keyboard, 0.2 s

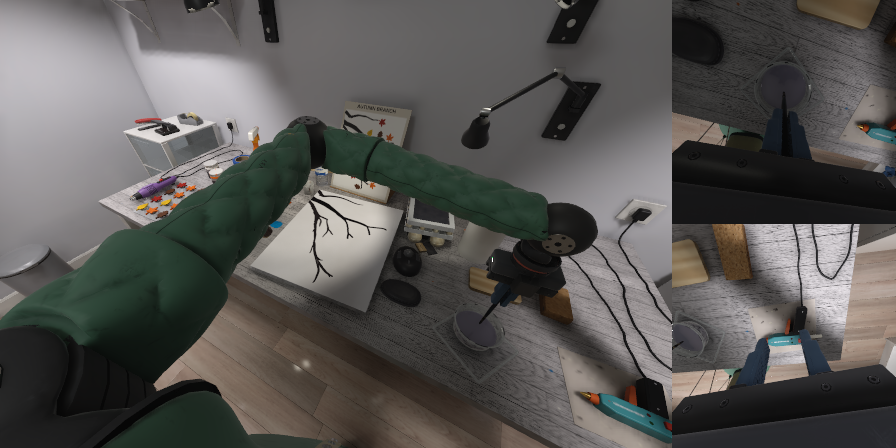R 662 397 202, 0 100 0, 93 0 -36, 40. L 361 470 284, 0 100 0, 91 0 -41, 7. Base. Head 21 41. Camera 1397, -1 66 75, 100 1 0

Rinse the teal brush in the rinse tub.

L> d1 f22 x7
